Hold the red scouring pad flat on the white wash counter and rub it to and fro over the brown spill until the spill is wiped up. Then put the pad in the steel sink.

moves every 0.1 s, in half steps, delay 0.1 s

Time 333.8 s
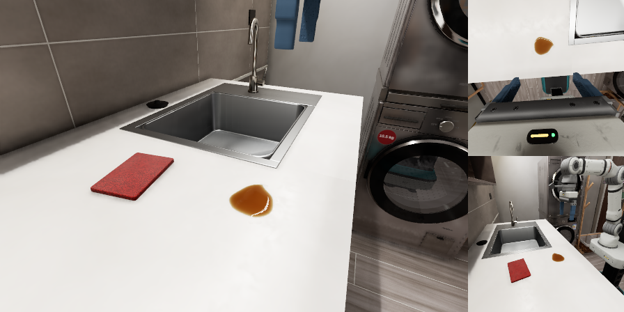C529 R519508335500600500543500590110e609453314

hold
R493506503500510500500
R483514505500524500500
R467528509500536500500
R456536514500540500500
R445544518500540500500
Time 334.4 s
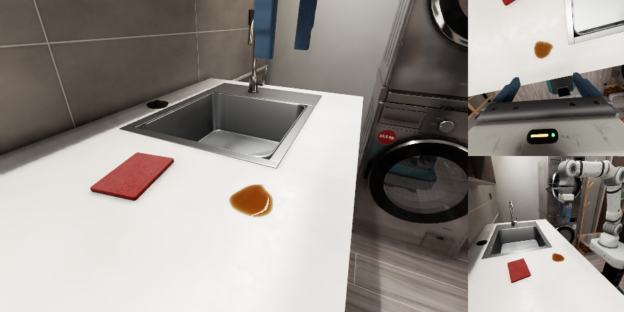C529 R513513337501600500561500579110e604456315

R439550520500538500500
R435552520501538502500
R435552520501540502500
R435552520500540500500
R435554520500538500500
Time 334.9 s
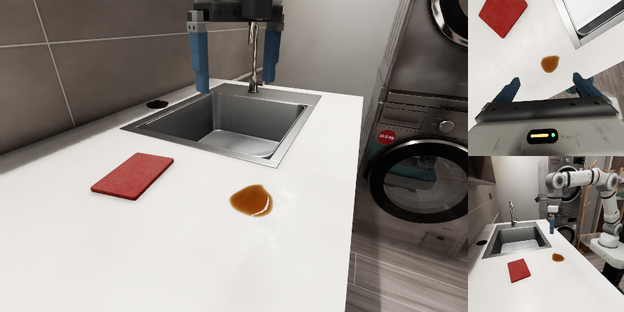C529 R497526342501600500585499553110e587466320

R435554520501538502500
R439554520501540502500
R439554520501540502500
R438558518501538502500
R440560518501538502500
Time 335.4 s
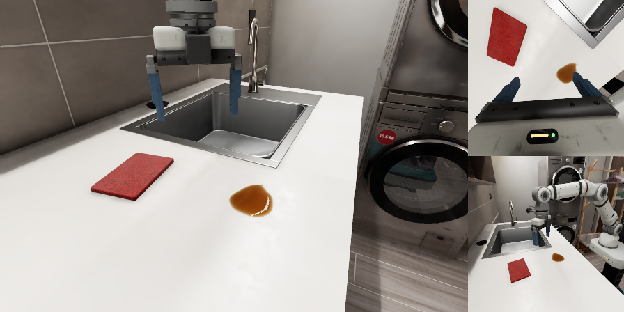C529 R483538346501600500597499525110e574477323

R442562517500538500500
R448560517498540501500
R456556514499540503500
R469544508501538502500
R478534505501538502500
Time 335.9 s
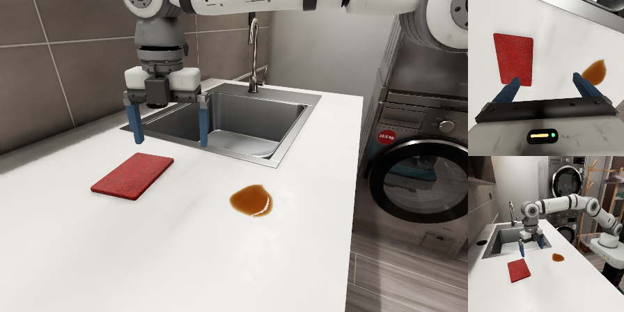C529 R469554351500600500599500487110e559498328

R486524503500530500500
R493514503500516500500
R498508501500506500500
hold
hold
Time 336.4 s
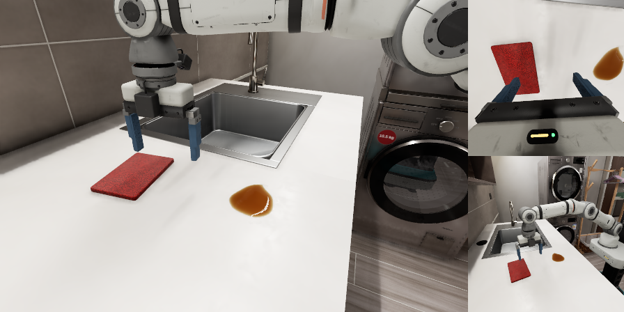C529 R467558351500600500596500472110e557501328

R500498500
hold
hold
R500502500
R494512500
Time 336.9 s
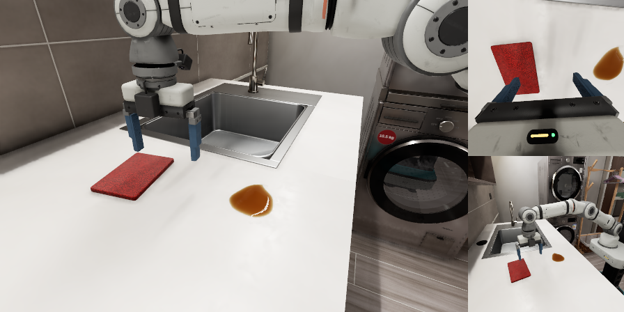C529 R467558351500600500596500472110e557501328

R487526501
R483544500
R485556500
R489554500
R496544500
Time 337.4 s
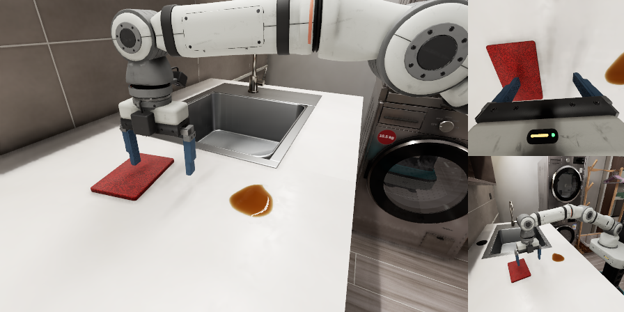C529 R464568351500600500596500473110e554508329

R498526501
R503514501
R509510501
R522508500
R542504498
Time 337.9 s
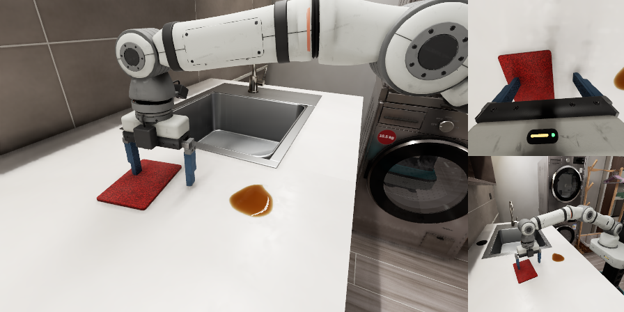C529 R464572351499600500596501473110e554507329

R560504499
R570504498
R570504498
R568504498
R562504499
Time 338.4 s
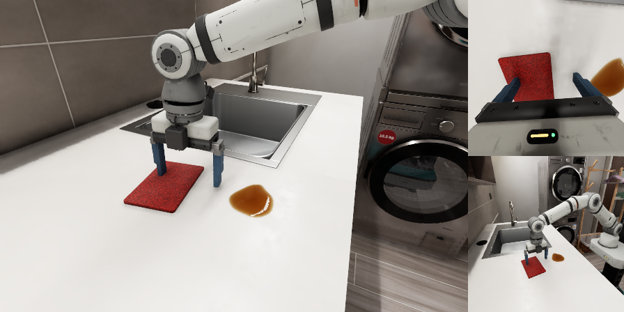C529 R479572351499600500596501473110e565489327

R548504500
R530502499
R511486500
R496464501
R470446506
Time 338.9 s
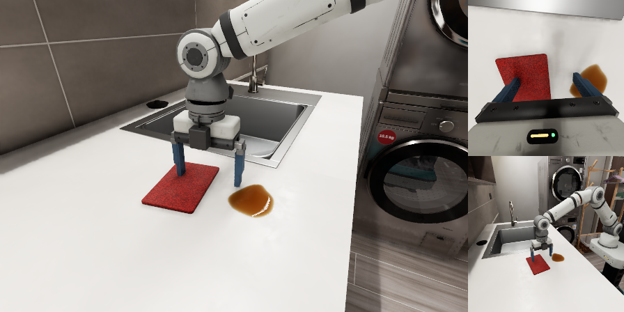C529 R487571350500600500596500473110e571481326

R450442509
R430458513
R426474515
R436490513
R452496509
